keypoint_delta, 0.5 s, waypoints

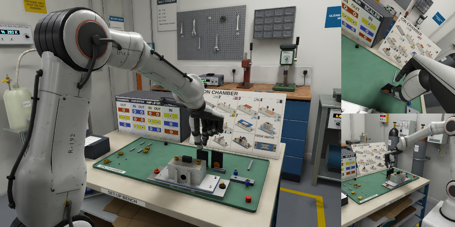R 118 376 887, 4 100 6, 55 -7 83, 8, tips 22 45 176, 22 87 178, 9 62 105, -14 57 94, -30 55 84. Base. Camera 491, -1 27 96, 100 3 0

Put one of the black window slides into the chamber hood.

R500530500497500496502499504t500500500i500501500m499500500r500500500l500501500
